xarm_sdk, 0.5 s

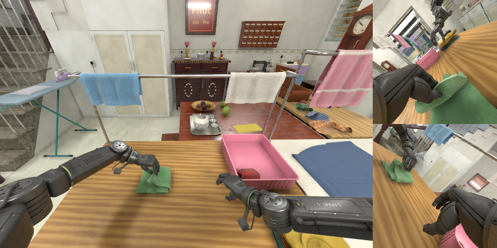R 456 -144 882, 36 20 -91, 80 43 41, 45, tips 12 11 105, 18 68 106, 4 68 105, -11 68 102, -23 69 92. L 567 148 843, 0 -35 -94, -1 94 -35, 1, tips 13 -30 105, 18 -44 106, 3 -43 108, -10 -40 103, -23 -40 92. Base. Head 0 32. Camera 143 0 1382, 85 0 -53, 0 -100 0
right.set_servo_cartesian([456.4, -143.9, 881.8, 155.8, -0.2, 118.1])
right.set_gripper_position(472)
right.move_thumb(12.4, 10.5, 104.9)
right.move_index(17.8, 67.9, 105.8)
right.move_middle(3.8, 68.0, 105.0)
right.move_ring(-10.6, 67.7, 102.3)
right.move_little(-23.3, 69.0, 92.0)
left.set_servo_cartesian([566.6, 147.8, 842.5, -159.6, -0.4, -179.4])
left.set_gripper_position(6)
left.move_thumb(13.0, -30.2, 104.7)
left.move_index(18.0, -44.0, 106.1)
left.move_middle(2.8, -42.6, 107.7)
left.move_ring(-10.5, -40.1, 102.5)
left.move_little(-23.5, -39.9, 92.0)
base.move(0.0, 0.0, 0.0)
head.move(0.0, 31.9)

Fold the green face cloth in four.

right.set_servo_cartesian([456.4, -144.0, 881.7, 155.7, -0.3, 118.1])
right.set_gripper_position(474)
right.move_thumb(12.8, 10.1, 105.0)
right.move_index(17.8, 67.8, 105.8)
right.move_middle(3.8, 68.0, 104.9)
right.move_ring(-10.4, 68.5, 102.4)
right.move_little(-23.3, 69.2, 92.0)
left.set_servo_cartesian([565.1, 161.2, 829.3, -157.1, 0.0, -179.4])
left.set_gripper_position(0)
left.move_thumb(17.5, -63.5, 86.6)
left.move_index(15.2, -23.3, 95.5)
left.move_middle(5.0, -29.2, 99.7)
left.move_ring(-10.1, -38.4, 101.8)
base.move(0.1, -0.2, 0.0)
head.move(0.0, 32.0)
